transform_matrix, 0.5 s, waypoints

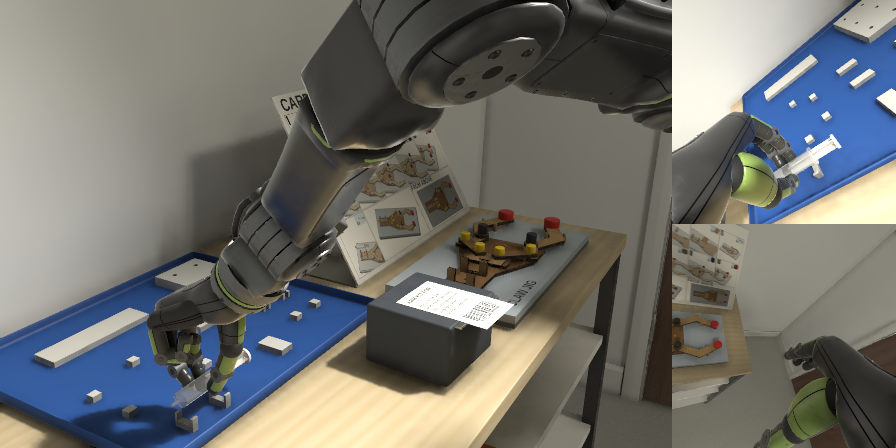R 379 -138 363, 0 0 -100, 100 0 0, 96, tips 15 -12 123, 21 106 124, 4 106 125, -13 107 122, -28 104 102. L 213 608 49, 7 5 -100, -74 -66 -8, 12, tips 15 -33 124, 23 -61 125, 6 -60 125, -10 -40 60, -21 -40 54. Base. Camera -465 675 450, 90 -28 -33, -29 -96 0
right matrix: 0.000 1.000 -0.001 0.379 1.000 0.000 -0.002 -0.138 -0.002 -0.001 -1.000 0.363; gripper: 0.096; thumb: 0.015 -0.012 0.123; index: 0.021 0.106 0.124; middle: 0.004 0.106 0.125; ring: -0.013 0.107 0.122; little: -0.028 0.104 0.102
left matrix: 0.665 -0.744 0.068 0.213 -0.747 -0.663 0.051 0.608 0.007 -0.085 -0.996 0.049; gripper: 0.012; thumb: 0.015 -0.033 0.124; index: 0.023 -0.061 0.125; middle: 0.006 -0.060 0.125; ring: -0.010 -0.040 0.060; little: -0.021 -0.040 0.054
base: 0.000 0.000 0.000

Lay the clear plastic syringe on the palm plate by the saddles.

right matrix: 0.000 1.000 -0.001 0.379 1.000 0.000 -0.001 -0.138 -0.001 -0.001 -1.000 0.363
left matrix: 0.665 -0.744 0.068 0.224 -0.747 -0.663 0.052 0.601 0.007 -0.085 -0.996 0.074; gripper: 0.000; thumb: 0.016 -0.044 0.121; index: 0.023 -0.055 0.123; middle: 0.006 -0.056 0.124; ring: -0.010 -0.041 0.057; little: -0.021 -0.040 0.052
